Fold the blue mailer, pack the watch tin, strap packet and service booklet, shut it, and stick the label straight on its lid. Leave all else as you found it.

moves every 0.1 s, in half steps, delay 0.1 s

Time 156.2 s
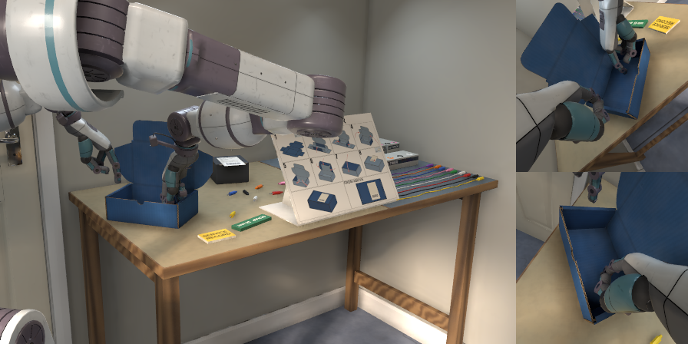C515 R446630613516594469459535584000t544596617i540636650m508550580e531546532 L379610628482598505422488439000t544405617i540364650m508450580e265564564

L449510562495480474500
Ri502504499 L446514581493484473500
Rm500500501 L469518596493486473500
L500520596493484473500
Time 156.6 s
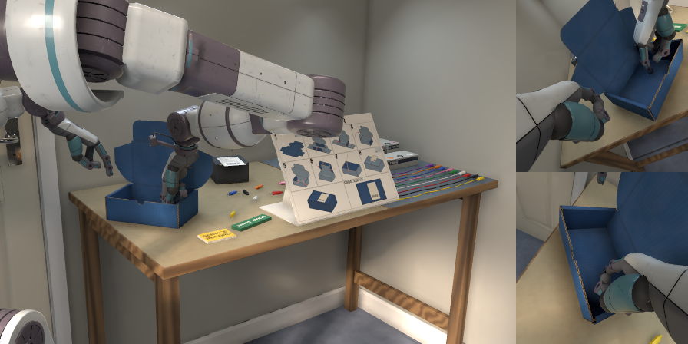C515 R446630613516594469459535584000t544596617i540636650m507549581e531545532 L370611641498600500429499430000t544405617i540364650m508450580e260564559

L541524565492486471500
Ri503505497 L566522527492492471500e537532506
Ri503506497 L547516481495496483500
Ri503505497 L513506449
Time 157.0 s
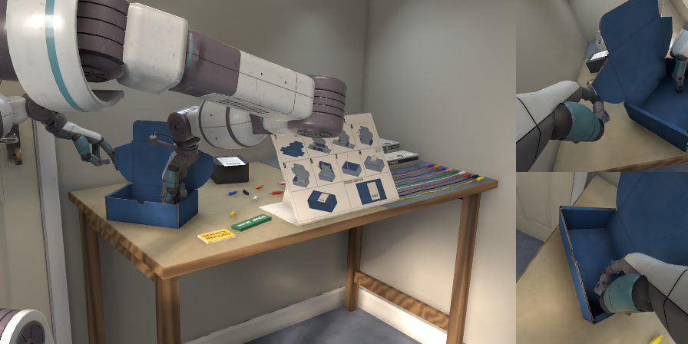C515 R446630614515594469459535584000t544596617i540635650m507549580e531545532 L379614652519598494435508424000t544405617i540364650m508450580e266570560

Rm501501501 L496508433
L500512432i501500500
L516510444500502500500
Ri502504499 L533508454500500500500
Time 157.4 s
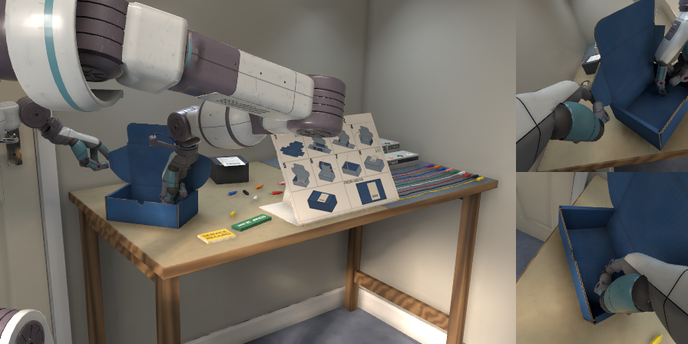C515 R446630614516594469459535584000t544596617i541636649m508550580e531545532 L378615638520598495436509424000t544405617i539362649m508450580e260571553

L546508464509494502500i502502501
L551506473518486505500i503502501
Ri502505498 L551504484520484505500
Ri502506498m499499501 L551502496520486505500i504501500
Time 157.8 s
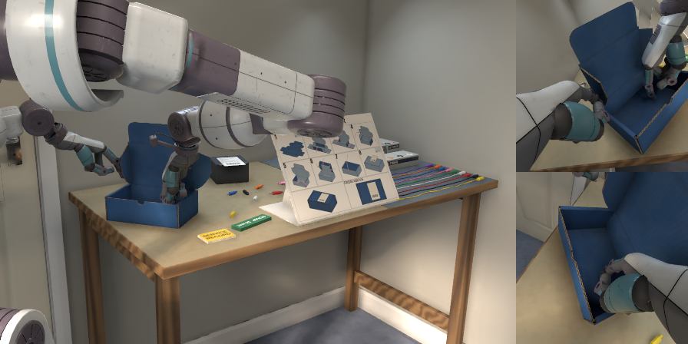C515 R446630613515594469459535584000t544596617i540635650m508550580e531545532 L387616631518598505442515420000t544405617i538365650m508450580e264579550

L550502507518488505500i504499499e545538504
L547504514518488505500e548534507
L542506524514490504500i502496498
L538506531509492504500
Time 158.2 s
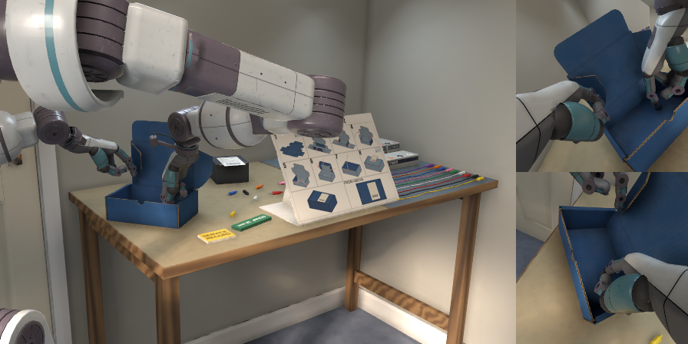C515 R446630613515594469459535584000t544596617i540635650m507550580e531545532 L396616633514597519450524417000t544405617i541367651m508450580e274587551

L528506534i501495498
Ri502506497 L519510532i500495499
L511510524
L507508517500500500500i500495498
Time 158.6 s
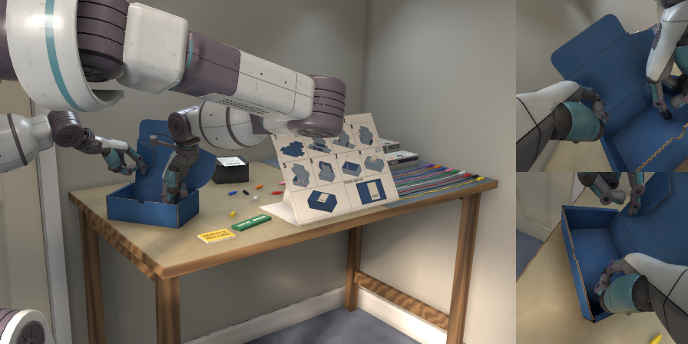C515 R446630614515594469460535585000t544596617i539639649m507550580e531545532 L401616639513597522452526416000t544405617i542365650m508450580e279588553

Ri503502499 Li499496498
Rm501500502 L502504499i499495498
Ri504501500 L498498463
Ri504500500 L494492427i499495498
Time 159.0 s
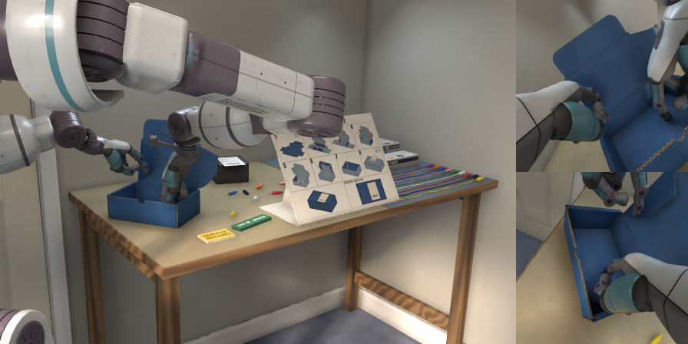C515 R447630614515594469460535585000t544596617i539639648m508550580e531545532 L401617638513596523452526416000t544405617i541364649m508450580e279589552

Ri504500500 L488490427493504506500e471494485
Ri504500500 L486490448486506510500e475476509
Ri504499501 L484488465482508511500i500502501
Ri503498501m499500501 L485492469482508509500i500504502
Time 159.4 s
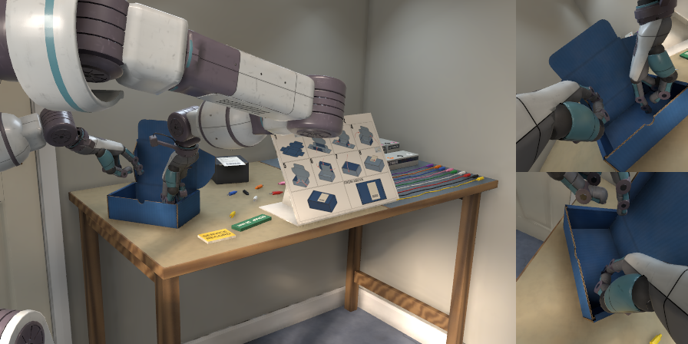C515 R447630614515594469460535585000t544596617i540639649m508550580e531545532 L398613623509598516448518417000t544405617i540360648m508450580e273586551

L492496479488506508500
Ri503498500
Ri504499500
Ri504497501m500500502
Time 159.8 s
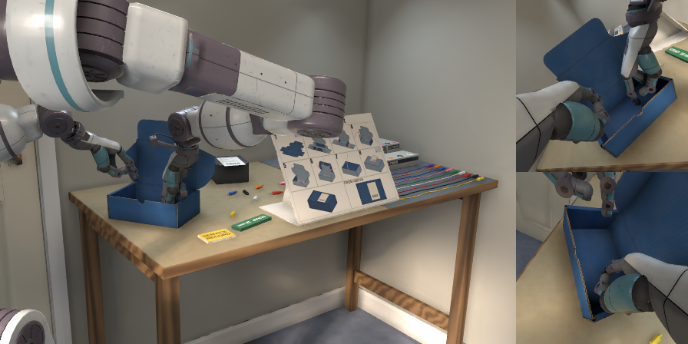C515 R446630614515594469460534585000t544596617i540638649m507550580e531545532 L397613619506599511445512417000t544405617i540364650m508450580e273584552

hold
L501502502
Ri503496501 L501500502
hold
L501500504
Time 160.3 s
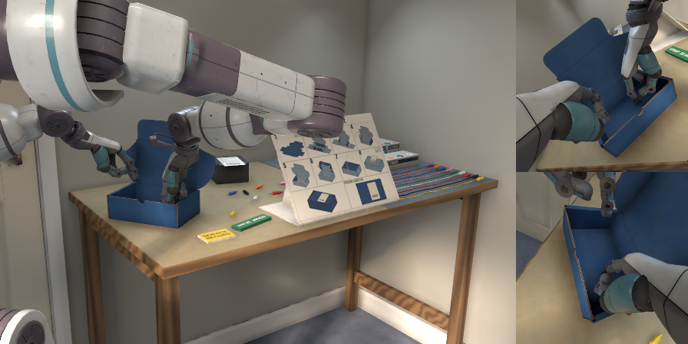C515 R446630614515594469460534585000t544596617i540638649m507550580e531545532 L397612619506599510445512417000t544405617i540364650m508450580e273584553

Ri503495502
hold
Ri503494502
R507502494i503494502
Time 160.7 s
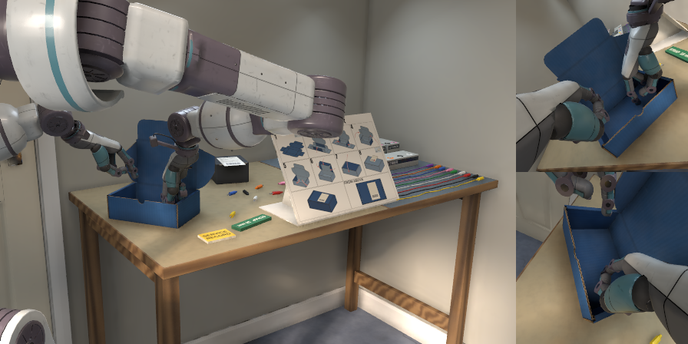C515 R447630614515594469460534585000t544596617i541638649m507550580e531546532 L397612620506599510445512417000t544405617i540364650m508450580e273584553

R508462498
R506422507i501495502m500500502 L504500505493506506500
R503398512i498502500m500500499e504452515 L507500510483516515500
R518420499502490499500i497504499e520456490 L510504514475524523500
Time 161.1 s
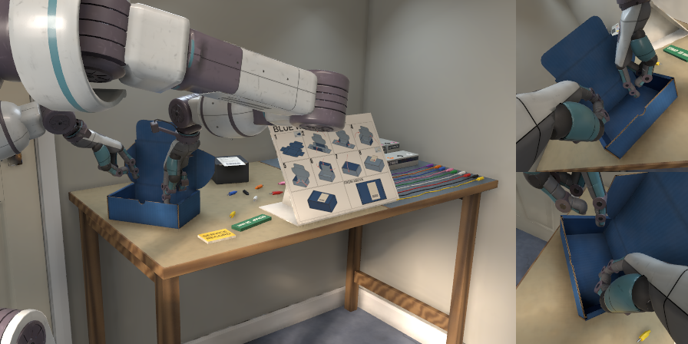C515 R448614615517593467459537583000t544596617i542634651m507550581e532539533 L397612621499600502438502421000t544405617i540364650m508450580e275581557

R547458481515476502500e545470444 L513506517474526526500
R570486468526466505500e561478406 L517506518474526526500
R578492466531464506500 L521504517474526526500
R583494479527474509500 L520506519472526526500
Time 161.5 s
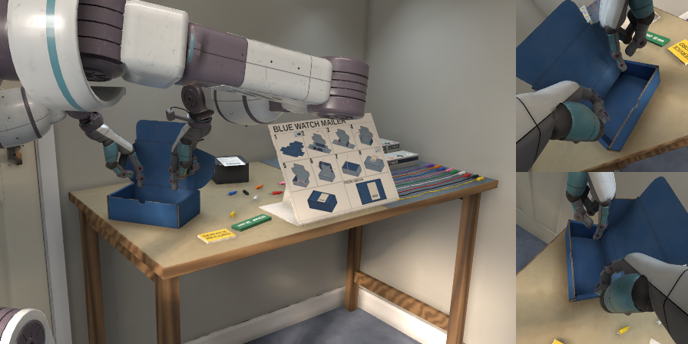C515 R460609610520597487442523578000t544596617i540636650m507550580e543533517 L400613624482597487428478435000t544405617i540364650m508450580e286573571

R591504500517492516500 L517508522472526526500
R598510518511506524500 L516530519479520522500
R600514530509512526500 L517564510491510511500
R589518544509514526500 L513580501497502503500
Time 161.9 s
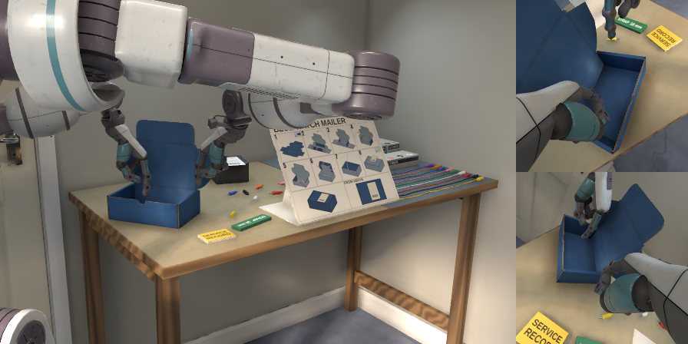C515 R483611615503600498440503580000t544596617i540636650m507550580e550531500 L403622627465591477424457451000t544405617i540364650m508450580e300571578

R567518562509516525500e499508498 L505564496500500500500
R526520570509514525500 L501546498
R476526563510510528500 L498542501
R452524528506506523500 L498532501
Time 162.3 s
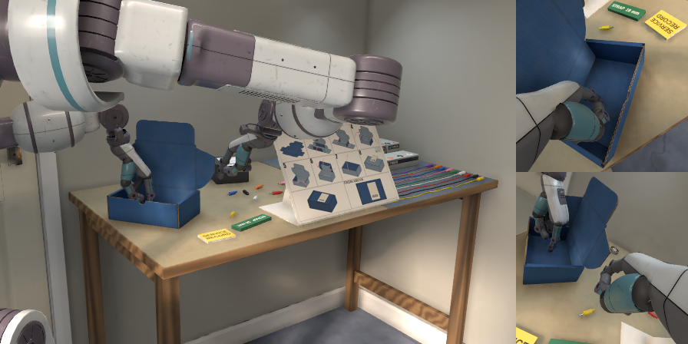C515 R486614627485599505448488585000t544596617i540636650m507550580e549535502 L404629627466591478423459450000t544405617i541367651m508450580e301574576

R455514479503504512500 L495530497
R463506448 Li499494498
R467508441
R460510455 Li499492497
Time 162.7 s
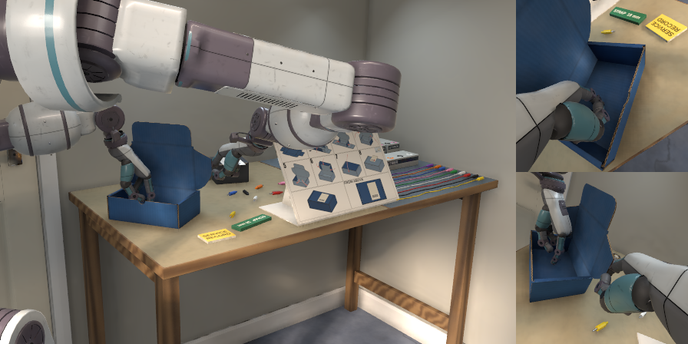C515 R477616619480598507451484586000t544596617i539637650m507550580e550535497 L404629627469593479422463450000t544405617i539368651m508450580e300576575

R453508472e503496495 Li500492497
R451504487502502499500 Li501491497
R457502495503508497500i504499500
R462500498505514495500 Li501490496
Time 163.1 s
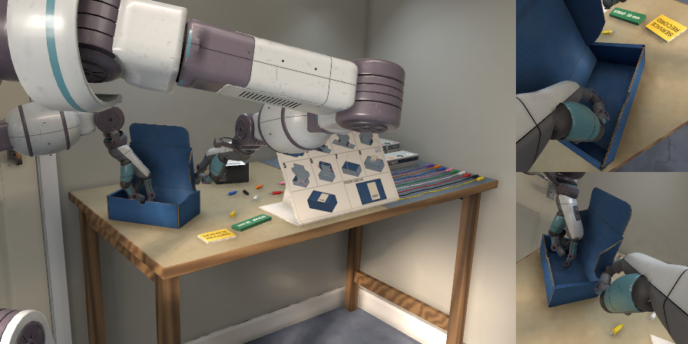C515 R468617615481598509454483587000t544596617i538635650m507550580e550536496 L404629627470593479422463450000t544405617i540368651m508450580e299576575

R465500501505516495500i505500499 Li501488495
R463500508507520496500 Li501488495
R459498516509524493500i503503499 Li501489496
R458498522510526493500i502502499 Li501489496
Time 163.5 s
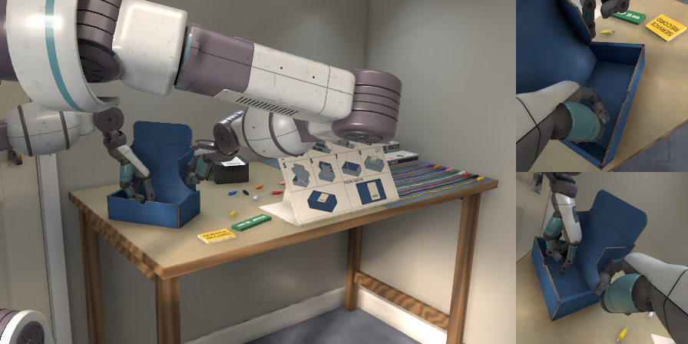C515 R461616615487598516468481593000t544596617i541633650m507550580e548542497 L404629627470593479422463450000t544405617i540367650m508450580e299576575

R463498531512528492500i501503499 Li501488496
R471500537510524493500i501504499 Li501488495
R479502543507518496500 Li501487495
R490504546505512496500i500505498 Li501486494
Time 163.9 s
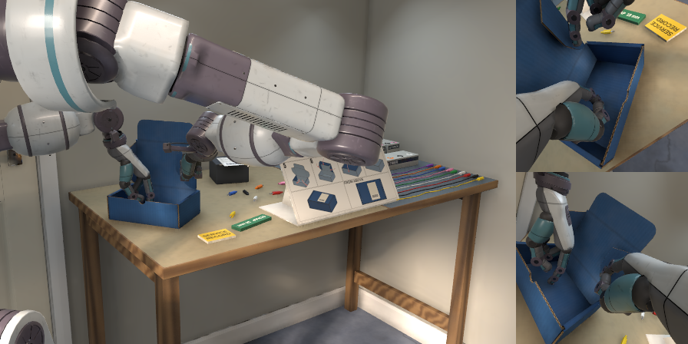C515 R454616622495597525484475595000t544596617i542635650m507550580e543553502 L404629627469593479422463450000t544405617i540365650m508450580e299576575

R499506542e485510527
R505508532i499504498
R506506521 Li502491496
R503506512i499504499 Li502495497
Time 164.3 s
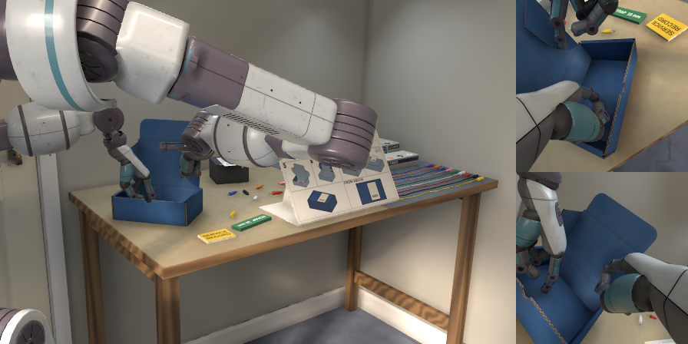C515 R455616628496597526485474595000t544596617i541637649m507550580e540555506 L404630627470593479422463449000t544405617i540353645m508450580e299576575

Li502501500
R489500484 Li502505502
R469494446i499502499 Li502506504
R464490431496496499500i500501500 Li501508504
